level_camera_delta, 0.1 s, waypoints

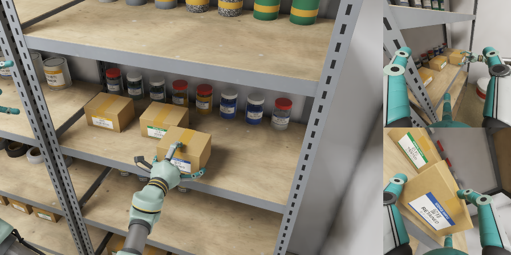R -44 688 776, 32 4 95, 83 -50 -26, 125, tips 0 -87 142, 21 17 147, -81 52 136. L -532 477 814, 98 7 19, 20 -42 -88, 142, tips 0 82 147, 71 -41 147, -71 -41 147. Camera 780, 0 60 80, 100 0 0

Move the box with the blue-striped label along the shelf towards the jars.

R540491505500500500485t500533508i468475476m538476514 L499500500500500500500
